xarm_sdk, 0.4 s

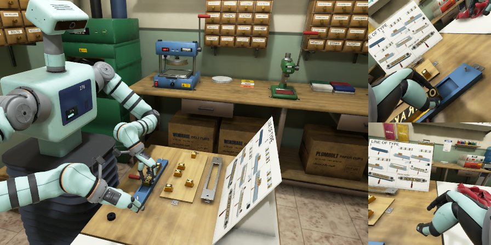R 423 -246 100, 20 59 -79, 95 -31 1, 22, tips 13 15 105, 13 64 105, 5 37 62. L 377 -42 33, 1 -18 -98, -100 -1 -1, 11, tips 13 -22 104, 13 -55 106, 5 -38 53. Base. Camera 705 -784 631, -23 89 -40, 97 25 1
right.set_servo_cartesian([422.6, -246.4, 100.4, 179.6, -38.2, 72.1])
right.set_gripper_position(237)
right.move_thumb(13.0, 15.0, 104.5)
right.move_index(13.1, 63.7, 105.5)
right.move_middle(5.1, 36.5, 62.4)
left.set_servo_cartesian([376.9, -42.1, 32.7, -179.3, -10.5, -89.4])
left.set_gripper_position(119)
left.move_thumb(13.1, -22.1, 104.5)
left.move_index(13.2, -54.5, 105.7)
left.move_middle(5.4, -37.5, 53.1)
base.move(0.0, 0.0, 0.0)

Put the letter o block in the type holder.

right.set_servo_cartesian([422.8, -246.3, 100.4, 179.6, -38.2, 72.1])
right.set_gripper_position(236)
right.move_thumb(12.9, 15.1, 104.5)
right.move_index(13.2, 63.4, 105.4)
right.move_middle(4.9, 36.5, 61.7)
left.set_servo_cartesian([376.3, -42.2, 43.4, -179.3, -10.4, -89.4])
left.set_gripper_position(212)
left.move_thumb(13.0, -15.5, 104.6)
left.move_index(13.1, -63.0, 105.8)
left.move_middle(5.4, -37.5, 54.1)
base.move(0.1, 0.1, 0.0)
